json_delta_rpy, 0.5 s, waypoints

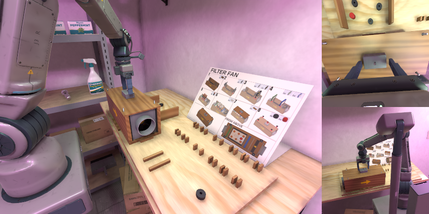R 426 215 195, 1 0 -100, -4 -100 0, 80. Base. Camera 210 -458 416, 46 78 -42, 85 -53 -4

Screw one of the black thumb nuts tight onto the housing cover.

{"arm": {"position": {"x": 0.9, "y": -89.9, "z": 28.6}, "rotation": {"roll": 0.0, "pitch": 0.1, "yaw": 0.0}}, "base": {"forward": -0.1, "left": 0.0, "turn_left": 0.0}}
